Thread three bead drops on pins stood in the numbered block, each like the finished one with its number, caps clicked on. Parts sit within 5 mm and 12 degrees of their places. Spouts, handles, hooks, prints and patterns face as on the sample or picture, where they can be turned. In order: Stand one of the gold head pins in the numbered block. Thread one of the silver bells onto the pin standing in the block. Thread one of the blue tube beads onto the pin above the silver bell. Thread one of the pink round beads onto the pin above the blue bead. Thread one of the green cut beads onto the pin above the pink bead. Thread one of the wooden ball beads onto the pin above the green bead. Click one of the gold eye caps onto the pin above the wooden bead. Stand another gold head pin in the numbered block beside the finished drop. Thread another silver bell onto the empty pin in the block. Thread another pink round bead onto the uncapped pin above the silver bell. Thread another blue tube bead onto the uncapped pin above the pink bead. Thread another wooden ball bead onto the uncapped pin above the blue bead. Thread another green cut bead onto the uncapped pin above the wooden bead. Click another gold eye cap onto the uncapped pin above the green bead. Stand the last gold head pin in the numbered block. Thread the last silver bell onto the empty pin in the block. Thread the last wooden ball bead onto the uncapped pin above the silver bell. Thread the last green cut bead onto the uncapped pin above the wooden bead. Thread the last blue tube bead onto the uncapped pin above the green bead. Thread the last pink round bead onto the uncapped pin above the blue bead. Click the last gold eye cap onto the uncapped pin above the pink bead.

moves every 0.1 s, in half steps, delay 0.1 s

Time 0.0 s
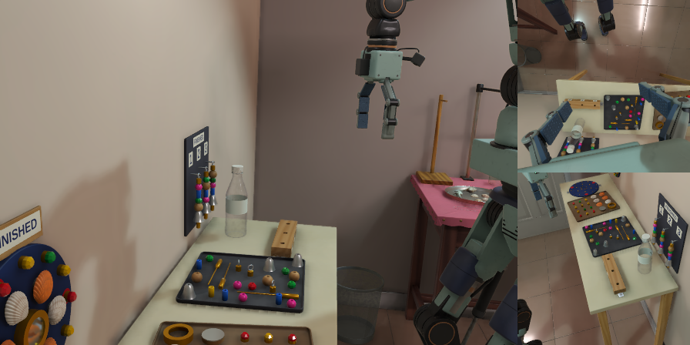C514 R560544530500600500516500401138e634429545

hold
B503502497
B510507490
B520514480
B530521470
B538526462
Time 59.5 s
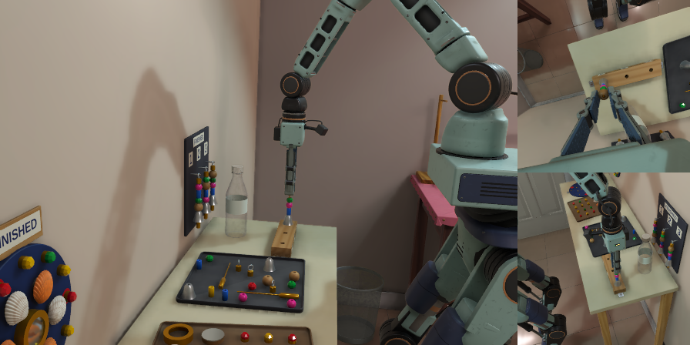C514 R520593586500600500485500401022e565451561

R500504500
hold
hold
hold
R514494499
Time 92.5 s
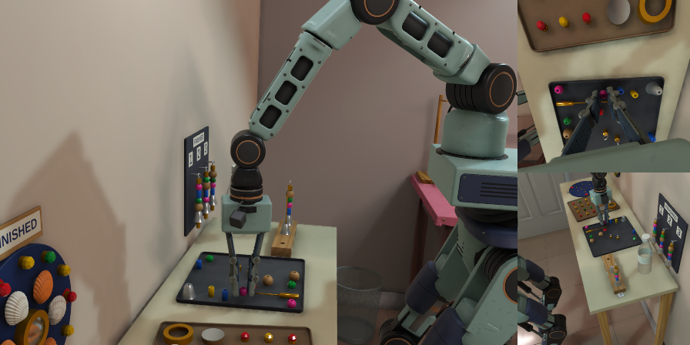C514 R490615482500600500401500489017e542475486

R523450579500480500500
R526456593501472498500
R527460600501466498500
R528466601501466498500
R530468602501466498500
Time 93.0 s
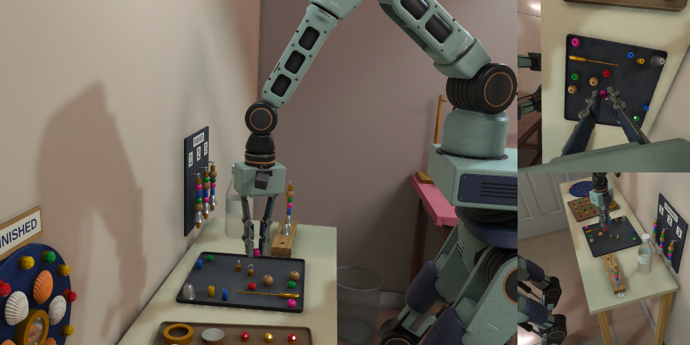C514 R497602508500600500407500463017e546459506

R530468602500466500500
R528468601500466500500
R528468601501466498500
R530468602501466498500
R529468599501466498500
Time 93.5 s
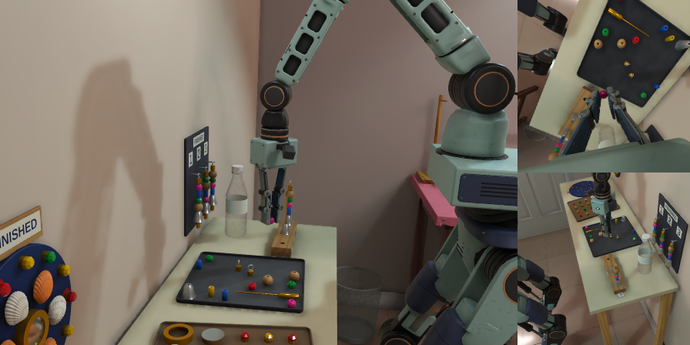C514 R505594533500600500422500438017e552451522

R528468601500466500500
R527468600500468500500
R528470598500472500500
R526472590501476498500
R520478568501484498500
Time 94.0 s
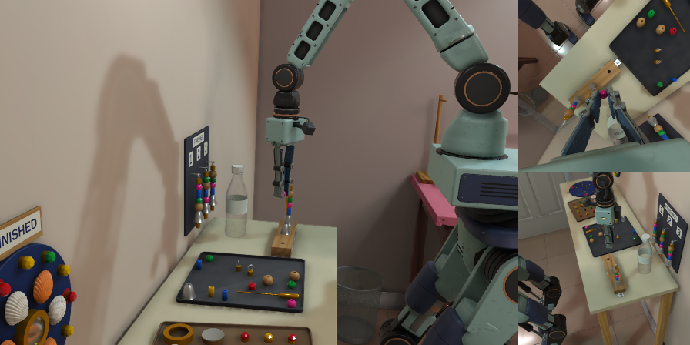C514 R514585562500600499445499417017e563445542

R511486544
R505494519
hold
hold
hold
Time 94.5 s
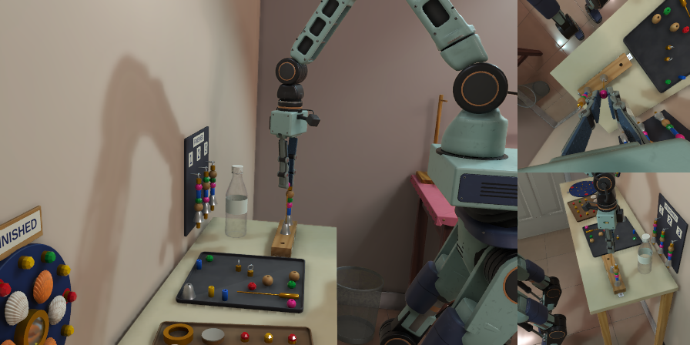C514 R515583568500600500447500415017e565444544

hold
R501504498
R501508498
R500514500
R500516500
R500518500
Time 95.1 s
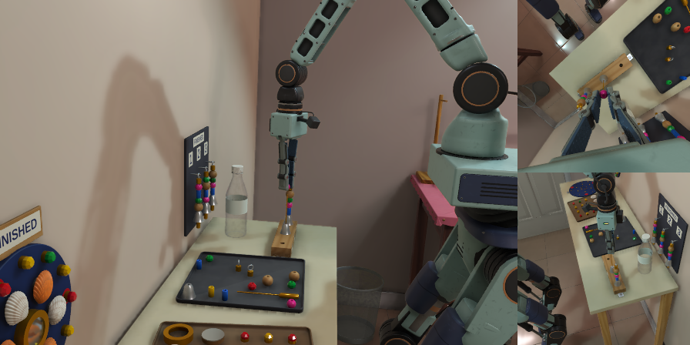C514 R515585568500600500447500415017e563445545

R501518498
R500512500
hold
hold
R500496500
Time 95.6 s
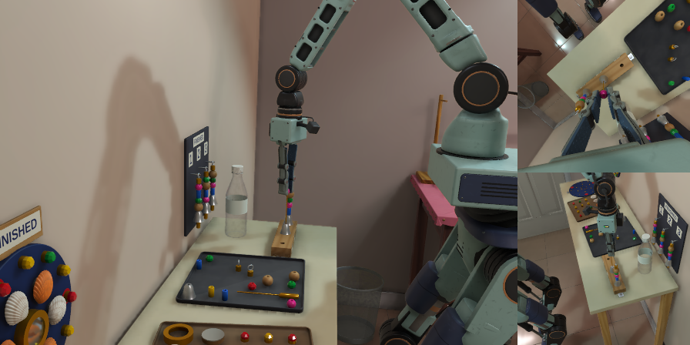C514 R515587568500600500447500415017e562446545

R500486500
R500478500
R500478500
R500486500
hold
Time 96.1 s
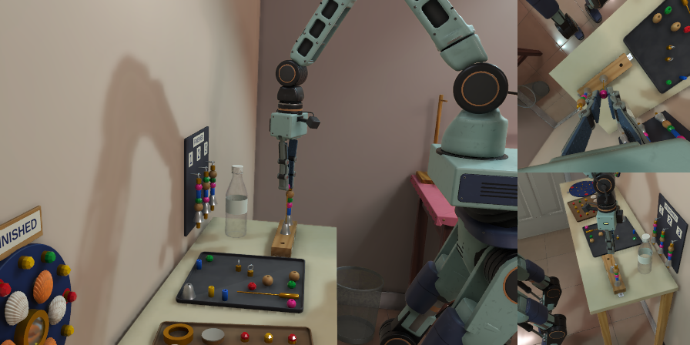C514 R515583568500600500447500415017e565444544

hold
hold
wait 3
R500486500
R500474500
R497478501
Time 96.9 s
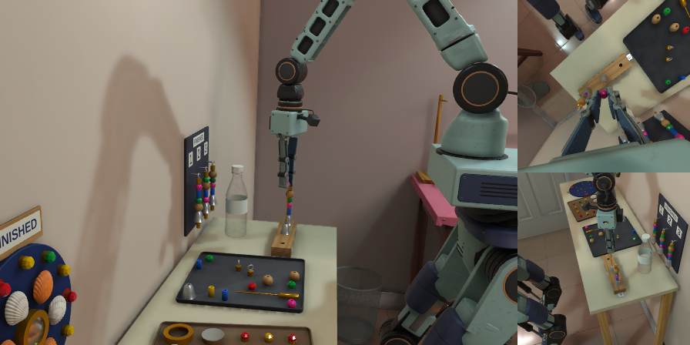C514 R515582568500600500447500415017e566444544

R493494503
R493514503
R496526502
R498520503
hold
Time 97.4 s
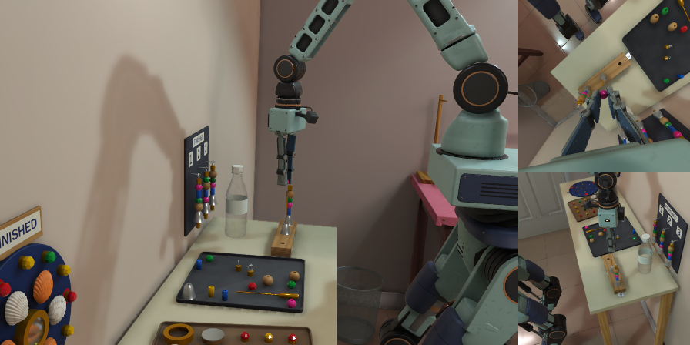C514 R514582568501600500447500415017e565444544

hold
hold
hold
R505504496
R510508492
R510512492
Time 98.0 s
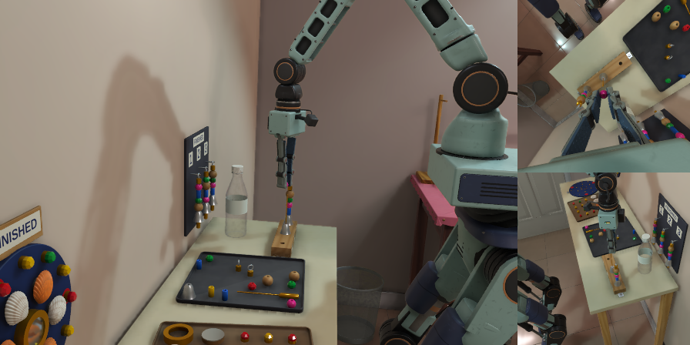C514 R515583568500600500447500415017e564445544

R508516495
R505520496
R501518498
R500512500
hold
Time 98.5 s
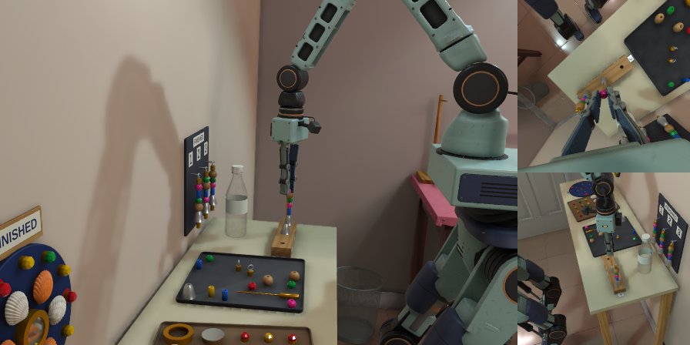C514 R516587567500600500447500415017e563446545

hold
hold
R500510500
R500526500
R500546500
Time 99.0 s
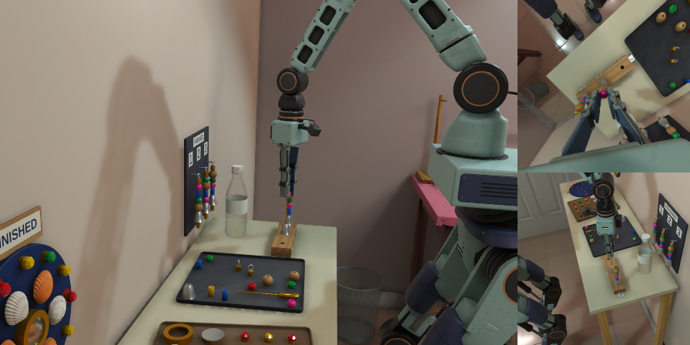C514 R516591567500600500447500415017e561448546

R500562500
R499568502
R499562502
R500544500
R500524500501500503512
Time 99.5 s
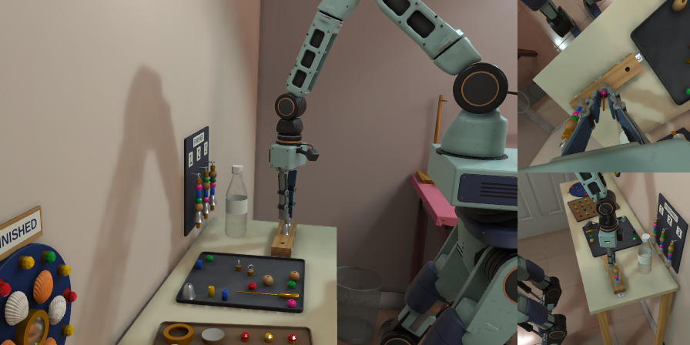C514 R516606567501600500447500415017e552458550

R500510500
hold
R500500500
hold
hold
R487496506
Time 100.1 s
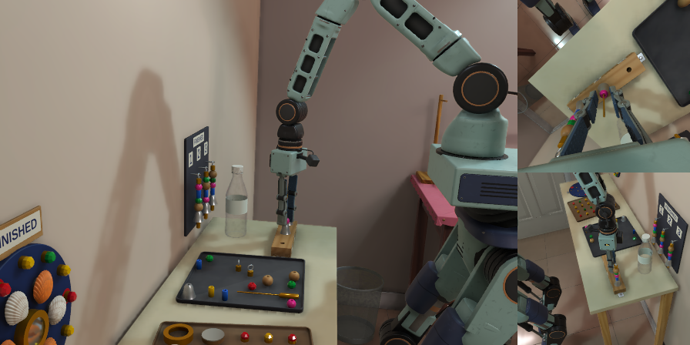C514 R516608567500600500447500415029e551459550

R472490511
R454482507500498500500
R440474495500494500492
R432468466500490500500
R429464439500484500500e488498462
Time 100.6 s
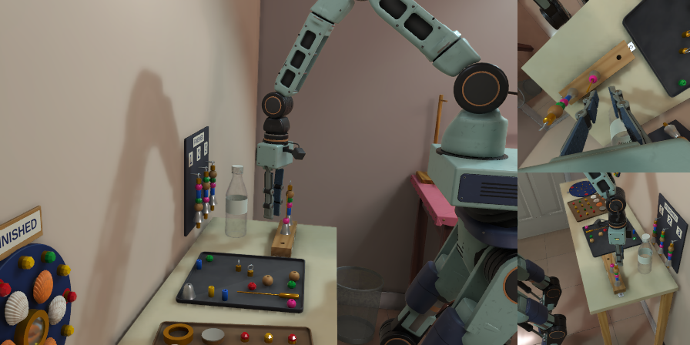C514 R505603568500600500450500414022e550459549

R432466422500482500500e488498458
R434470419500482500500e484502456
R435480417500482500500e480508455
R435490414500482500500e474518457
R435502414500482500500
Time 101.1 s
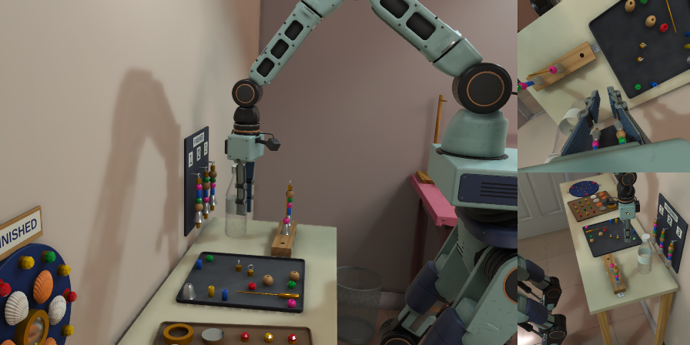C514 R487595546500600500465500406021e546460538

R433510413500482500500
R435520414499482502500
R437530418499484502500
R444544430499486502500
R457554444499488502500
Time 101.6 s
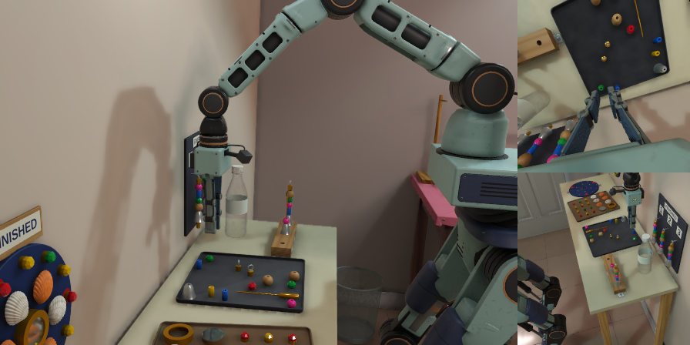C514 R467602522501600500482500402021e534475524

R474550466
R489538487501498503500
R497520501
hold
hold
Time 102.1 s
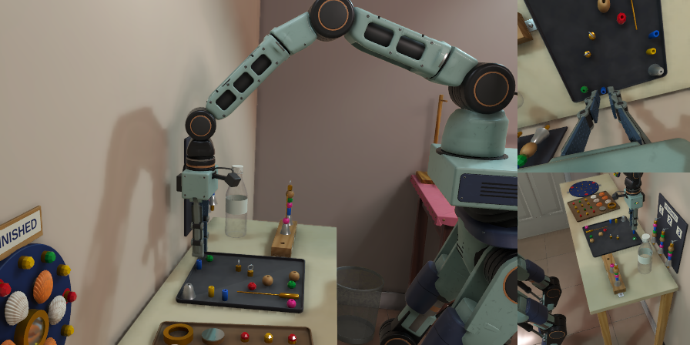C514 R464610518500600500485500401021e530483522

R500500500
R501504498
R504518500
R506532501
R506536501
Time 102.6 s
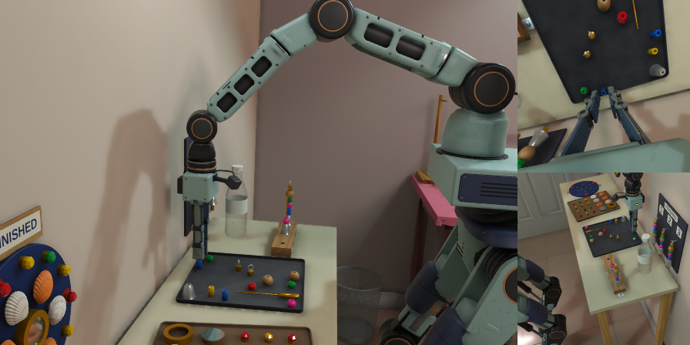C514 R464614518500600500485500401021e530485522

R502532501
R500518500
hold
hold
R498498499500500500479
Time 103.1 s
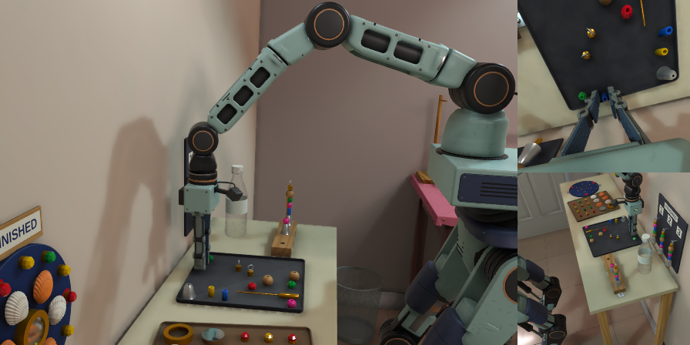C514 R465618518500600500485500401021e529488522

R498500499
hold
hold
hold
hold
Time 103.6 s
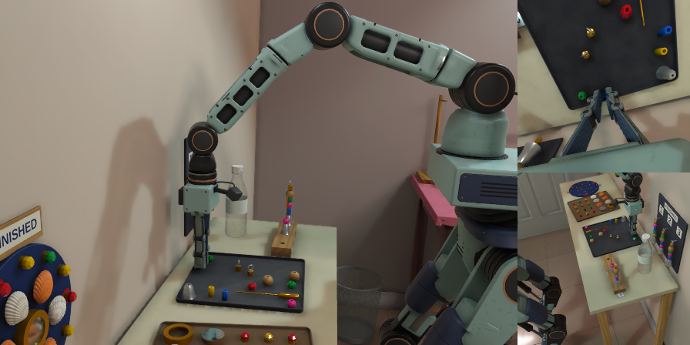C514 R465618518500600500485500401011e529488522

hold
hold
R502486501
R504472505
R518456517
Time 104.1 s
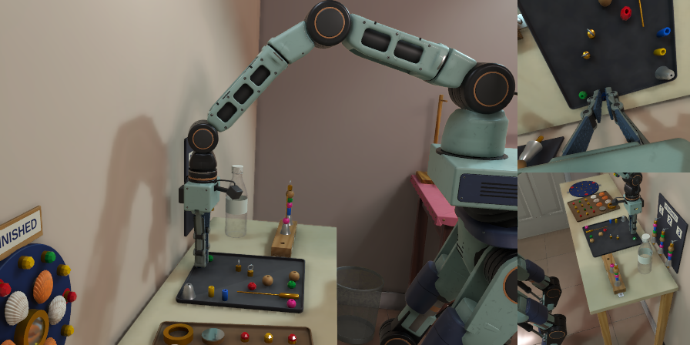C514 R465616518499600500485500401011e529487522

R533448534
R549446550
R560450559
R566456565
R567460568
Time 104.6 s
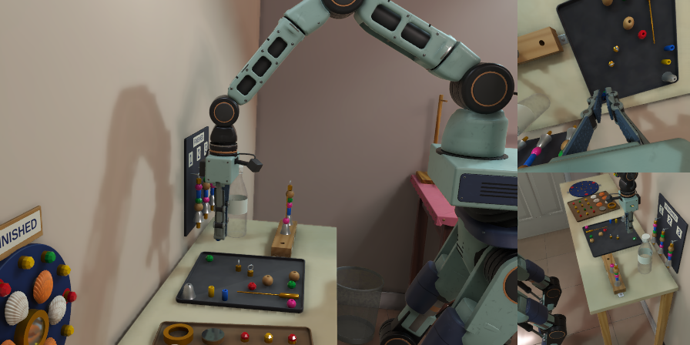C514 R477603530499600500485500401011e537471528

R568462569
R568462569
R568462569
R567462568
R567462568
